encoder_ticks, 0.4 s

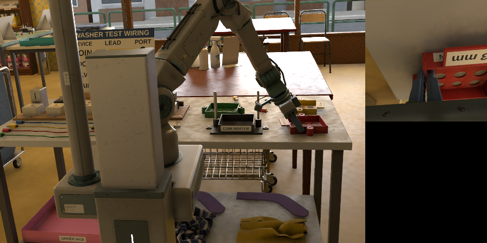R joints 38 44 -3 103 -60 22 100, 461 -442 23, 3 -50 -86, 100 8 0, 3. Torso joints 549. Camera -1064 -281 560, 94 16 -31, 15 -99 -6
2475,2545,2011,3220,1367,2303,3189,3,549

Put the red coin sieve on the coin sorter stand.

2571,2443,2106,3244,1425,2318,2983,0,549
